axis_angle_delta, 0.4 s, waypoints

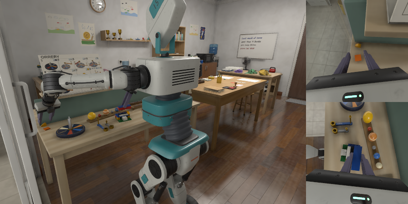R 477 28 93, 9 45 -89, 98 -21 0, 31. L 626 529 66, 57 14 -81, 23 -97 -1, 54. Base. Camera -613 667 517, 73 -62 -30, -65 -76 0

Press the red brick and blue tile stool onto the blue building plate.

right position: 0.1 0.2 -0.7; rotation: 0.15 -0.71 0.69 0.6; gripper: 0.0
left position: 0.0 0.0 0.0
base: 0.0 0.0 0.0
